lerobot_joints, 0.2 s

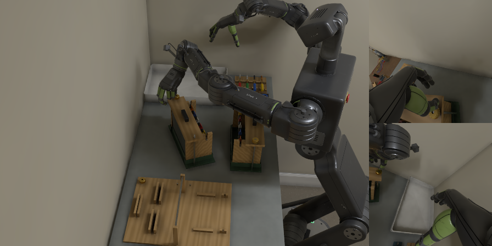R joints 87 58 -58 117 -109 96 -129, 470 -249 329, 0 0 -100, 100 1 0, 96, tips 15 -12 123, 21 106 124, 4 106 125, -13 107 122, -28 104 102. L joints 89 -12 -90 34 55 -105 113, 613 24 178, 0 0 -100, -33 -94 0, 33, tips 16 -26 124, 24 -75 125, 6 -74 126, -10 -41 65, -22 -39 59. Torso joints 449. Base. Camera -61 1376 1390, 30 -68 -67, -92 -40 -1
{"right_j1.pos": 87.1, "right_j2.pos": 58.2, "right_j3.pos": -57.6, "right_j4.pos": 116.9, "right_j5.pos": -108.8, "right_j6.pos": 96.1, "right_j7.pos": -128.6, "right_grip.pos": 100, "right_thumb_x.pos": 14.9, "right_thumb_y.pos": -12.0, "right_thumb_z.pos": 123.1, "right_index_x.pos": 21.1, "right_index_y.pos": 105.6, "right_index_z.pos": 124.2, "right_middle_x.pos": 3.9, "right_middle_y.pos": 106.3, "right_middle_z.pos": 125.3, "right_ring_x.pos": -12.5, "right_ring_y.pos": 106.7, "right_ring_z.pos": 121.6, "right_little_x.pos": -28.1, "right_little_y.pos": 104.4, "right_little_z.pos": 102.2, "left_j1.pos": 88.6, "left_j2.pos": -12.5, "left_j3.pos": -90.0, "left_j4.pos": 34.2, "left_j5.pos": 55.2, "left_j6.pos": -105.3, "left_j7.pos": 113.1, "left_grip.pos": 35, "left_thumb_x.pos": 16.5, "left_thumb_y.pos": -26.4, "left_thumb_z.pos": 123.5, "left_index_x.pos": 23.8, "left_index_y.pos": -74.7, "left_index_z.pos": 125.4, "left_middle_x.pos": 6.0, "left_middle_y.pos": -74.5, "left_middle_z.pos": 125.6, "left_ring_x.pos": -9.6, "left_ring_y.pos": -40.6, "left_ring_z.pos": 65.5, "left_little_x.pos": -21.7, "left_little_y.pos": -38.8, "left_little_z.pos": 59.3, "t1.pos": 448.6, "forward.pos": 0.0, "left.pos": 0.0, "turn_left.pos": 0.0}

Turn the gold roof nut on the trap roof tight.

{"right_j1.pos": 87.1, "right_j2.pos": 58.3, "right_j3.pos": -57.6, "right_j4.pos": 117.0, "right_j5.pos": -108.8, "right_j6.pos": 96.1, "right_j7.pos": -128.6, "right_grip.pos": 100, "right_thumb_x.pos": 14.9, "right_thumb_y.pos": -12.0, "right_thumb_z.pos": 123.1, "right_index_x.pos": 21.1, "right_index_y.pos": 105.6, "right_index_z.pos": 124.2, "right_middle_x.pos": 3.9, "right_middle_y.pos": 106.3, "right_middle_z.pos": 125.3, "right_ring_x.pos": -12.6, "right_ring_y.pos": 106.7, "right_ring_z.pos": 121.6, "right_little_x.pos": -28.2, "right_little_y.pos": 104.3, "right_little_z.pos": 102.2, "left_j1.pos": 88.5, "left_j2.pos": -14.2, "left_j3.pos": -89.8, "left_j4.pos": 33.4, "left_j5.pos": 55.1, "left_j6.pos": -105.8, "left_j7.pos": 113.8, "left_grip.pos": 43, "left_thumb_x.pos": 15.5, "left_thumb_y.pos": -17.4, "left_thumb_z.pos": 124.5, "left_index_x.pos": 23.8, "left_index_y.pos": -75.5, "left_index_z.pos": 125.5, "left_middle_x.pos": 6.0, "left_middle_y.pos": -75.2, "left_middle_z.pos": 125.5, "left_ring_x.pos": -9.6, "left_ring_y.pos": -40.3, "left_ring_z.pos": 64.9, "left_little_x.pos": -21.6, "left_little_y.pos": -38.8, "left_little_z.pos": 59.3, "t1.pos": 448.6, "forward.pos": -0.1, "left.pos": -0.2, "turn_left.pos": 0.0}
